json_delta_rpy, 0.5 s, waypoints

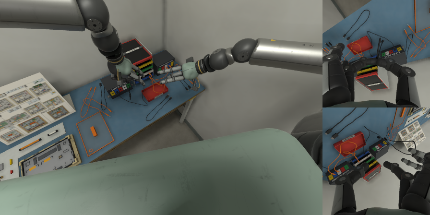R 520 -145 302, 32 69 -65, -37 72 58, 34, tips 0 -27 144, 23 102 129, 0 25 146, -23 100 132. L 528 78 324, 16 -3 -99, 10 99 -1, 0, tips 0 9 130, 23 -78 145, 0 -5 131, -23 -78 145. Base. Camera 119 -14 757, 47 -9 -88, -19 -98 0

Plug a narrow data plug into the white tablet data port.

{"right": {"position": {"x": 3.2, "y": 28.2, "z": -42.8}, "rotation": {"roll": 7.9, "pitch": 41.3, "yaw": -29.8}, "thumb": {"thumb_x": 0.0, "thumb_y": -0.2, "thumb_z": -0.1}, "index": {"index_x": 0.0, "index_y": 0.1, "index_z": -0.1}, "middle": {"middle_x": 0.0, "middle_y": 0.1, "middle_z": -0.1}, "ring": {"ring_x": 0.0, "ring_y": 3.9, "ring_z": -3.9}}, "left": {"position": {"x": 1.0, "y": -0.8, "z": 0.5}, "rotation": {"roll": 0.0, "pitch": -0.1, "yaw": 0.0}, "thumb": {"thumb_x": 0.0, "thumb_y": -5.0, "thumb_z": -3.3}, "index": {"index_x": 0.0, "index_y": -0.4, "index_z": -0.4}, "middle": {"middle_x": 0.0, "middle_y": 10.0, "middle_z": -5.9}, "ring": {"ring_x": 0.0, "ring_y": -0.4, "ring_z": 0.0}}, "base": {"forward": 0.2, "left": 0.1, "turn_left": 0.0}}
